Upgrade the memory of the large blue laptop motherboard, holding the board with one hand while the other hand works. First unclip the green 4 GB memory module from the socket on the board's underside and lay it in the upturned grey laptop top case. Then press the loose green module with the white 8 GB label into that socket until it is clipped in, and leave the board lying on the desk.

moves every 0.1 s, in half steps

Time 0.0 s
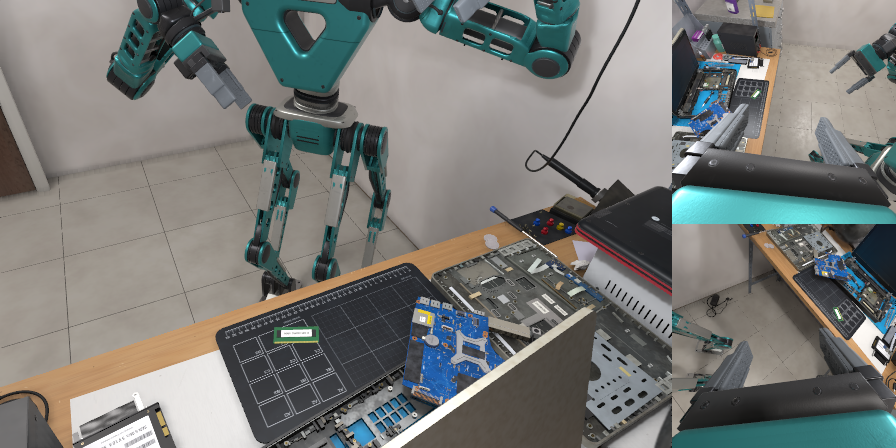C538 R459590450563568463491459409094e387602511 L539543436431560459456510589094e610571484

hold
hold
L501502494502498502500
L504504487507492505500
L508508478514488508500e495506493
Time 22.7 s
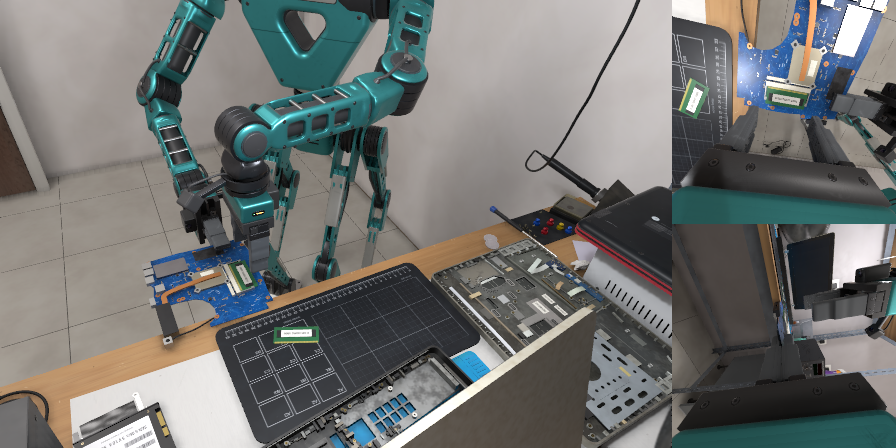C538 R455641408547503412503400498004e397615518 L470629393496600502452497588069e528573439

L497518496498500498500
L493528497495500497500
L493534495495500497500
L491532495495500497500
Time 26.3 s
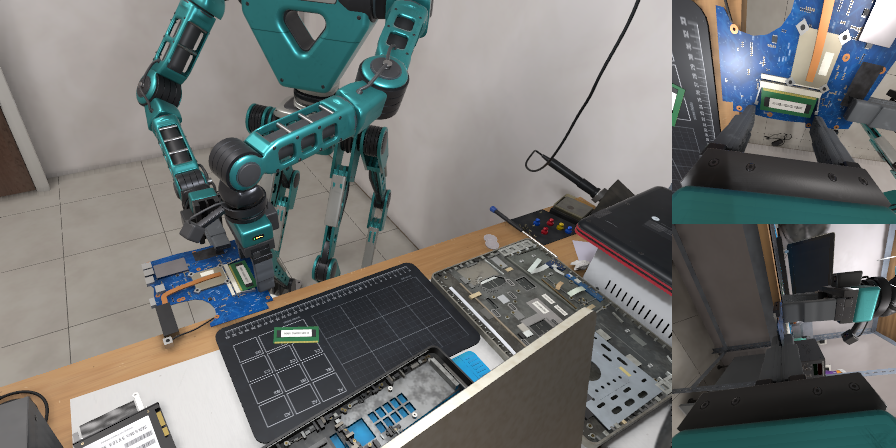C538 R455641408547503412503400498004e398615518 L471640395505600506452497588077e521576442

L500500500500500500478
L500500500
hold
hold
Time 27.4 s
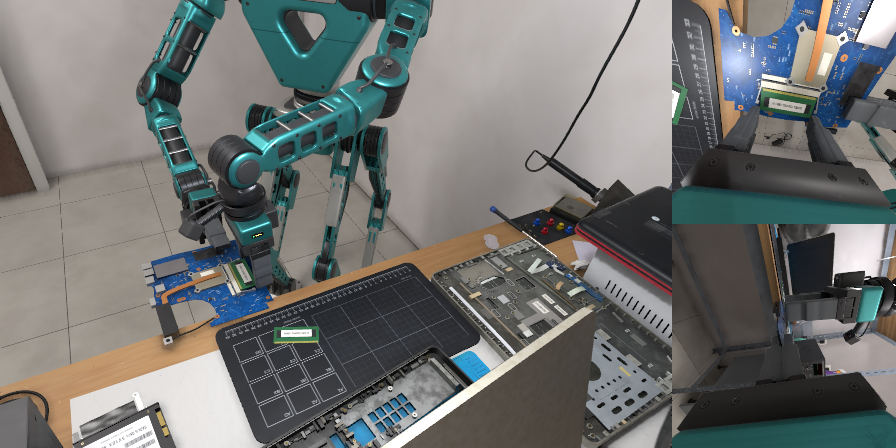C538 R455641408548503412503400498004e397615518 L471639394505600506452497588066e521576442

L504486485
L506484475
L506486466
L508490466
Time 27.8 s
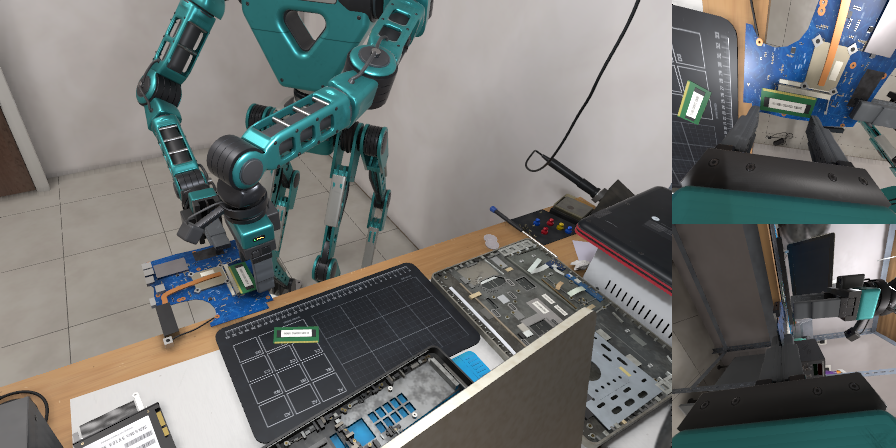C538 R455641408548503412503400498004e397615518 L472636388505600507452496587066e516572442

L507494472
L507496485e424474529
L505498495e445480522
hold
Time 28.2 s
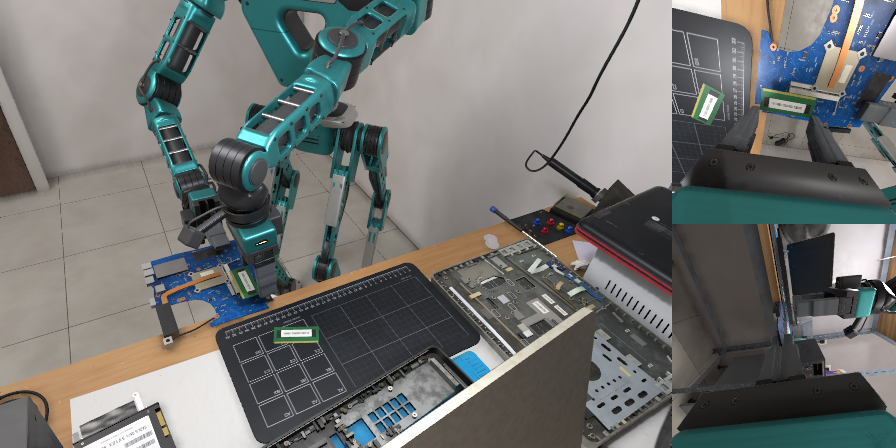C538 R455641408548503412503400498004e397615518 L474635386505600506452497588066e503567447

hold
hold
hold
L499500494498500502500e547516480
L503498491494500503500
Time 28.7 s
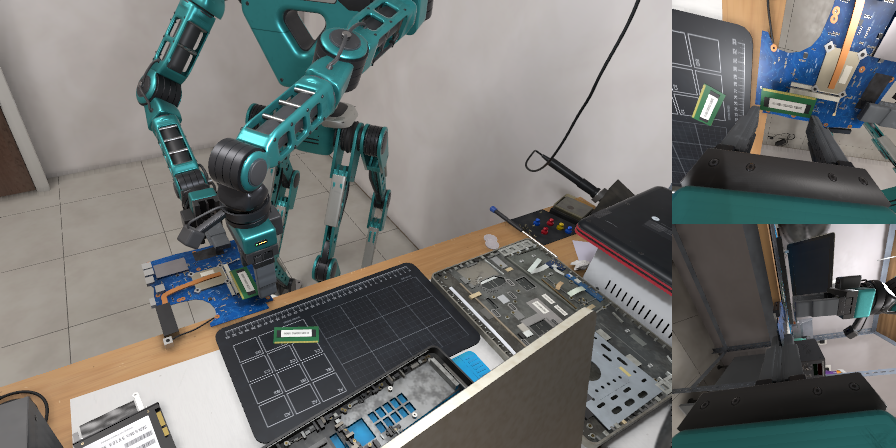C538 R455641408547503412503400498004e398615518 L474635385504600505452497588066e506568446

L512498490489500506500
L514494487484500511500
L521492478478500514500
L529492471476500512500
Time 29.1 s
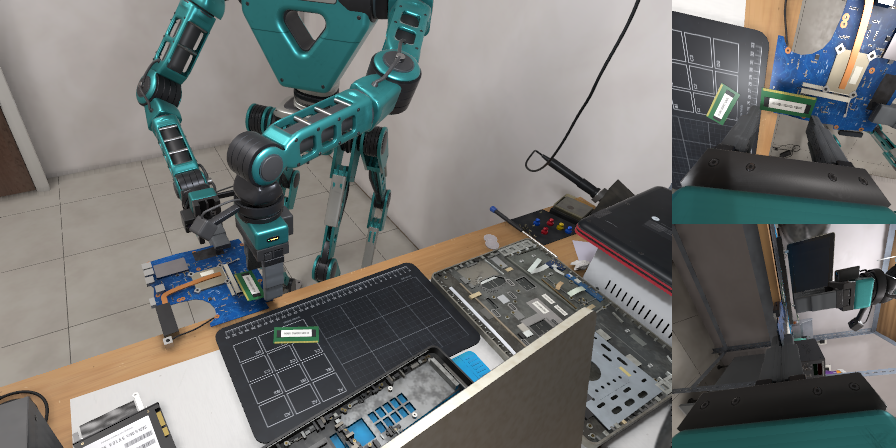C538 R455641408547503412503400498004e397615518 L477634382498600493452505587066e528573439

L541488467474500513500
L554488470473498511500
L567486478479492510500
L577486487485488507500
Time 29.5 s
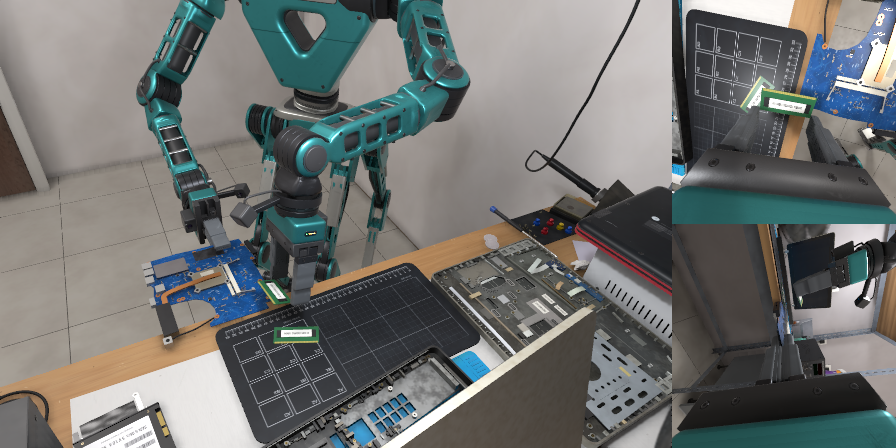C538 R455641408547503412503400498004e397615518 L489631376491596474449518584066e548575439

L587486499489484504500
L595486510494482503500
L600488517498480502500
L601488521500478500500
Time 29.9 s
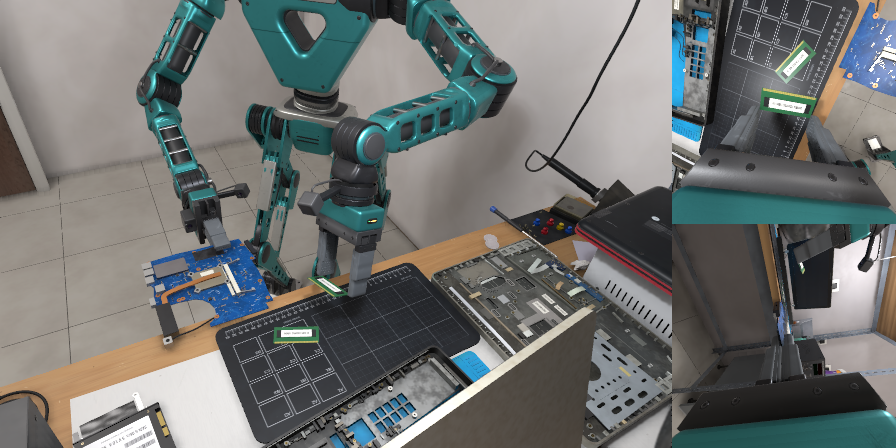C538 R455641408547503412503400498004e397615518 L509628377492594467437521575066e569574444

L601488523500476500500
L601490521500476502500
L603492519502476502500
L603496519502474502500
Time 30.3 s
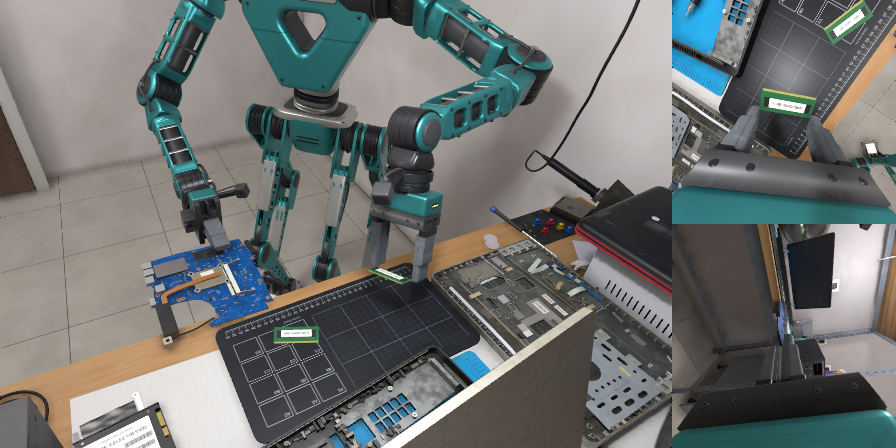C538 R455641408547503412503400498004e398615518 L532626382497594466424520562066e585572453

L602498517504474501500
L604502517504474501500
L606504514504472501500
L606506512506472501500
